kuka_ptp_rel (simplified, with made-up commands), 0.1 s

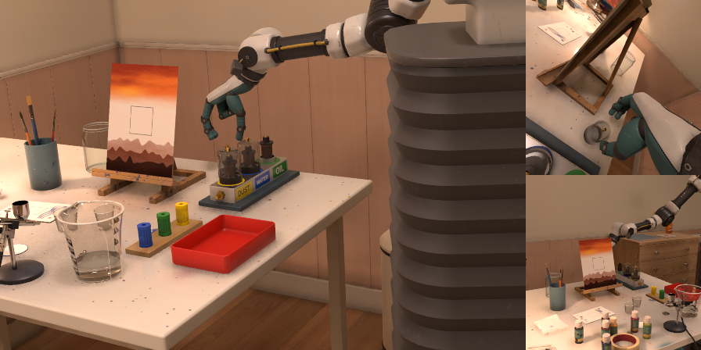R joints 18 35 59 31 -45 4, 485 -564 829, 0 0 -100, 94 -35 0, 51, tips 16 14 125, 24 79 125, 6 80 126, -10 42 58, -22 40 53. Torso joints 446. Base. Camera 205 1306 1338, 10 -95 -31, -99 -9 -6

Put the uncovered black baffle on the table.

PTP_REL {A1 -4.19, A2 1.71, A3 6.57, A4 -1.83, A5 -2.28, A6 6.83}
GRIP(50.9)
SET_ring({ring_x 0.0, ring_y -0.2, ring_z 2.0})
SET_little({little_x -0.5, little_y 0.7, little_z 1.2})
